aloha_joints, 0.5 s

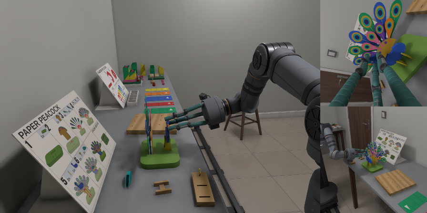R joints -67 69 69 77 50 97 27, 554 418 153, -3 97 -23, 93 -6 -36, 26. Torso joints 724. Base. Camera -201 463 476, 95 -2 -32, -3 -100 -4
[-1.175, 1.209, 1.203, 1.338, 0.873, 1.700, 0.474, 0.20, 0.724, 0.000, 0.000, 0.000]

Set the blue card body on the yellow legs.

[-1.173, 1.207, 1.212, 1.336, 0.876, 1.689, 0.469, 0.15, 0.724, 0.000, 0.000, 0.000]
